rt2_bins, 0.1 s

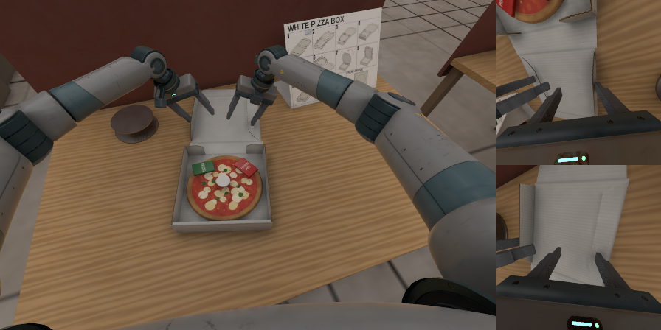R 760 -44 37, 11 36 -93, -6 -93 -37, 85. L 767 106 63, 21 -35 -91, 6 94 -35, 84. Base. Head -6 54. Camera 128 -6 629, 58 -6 -82, -10 -100 0

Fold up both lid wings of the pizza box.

0 128 128 128 128 128 128 87 128 124 126 128 132 126 89 128 128 128 128 128
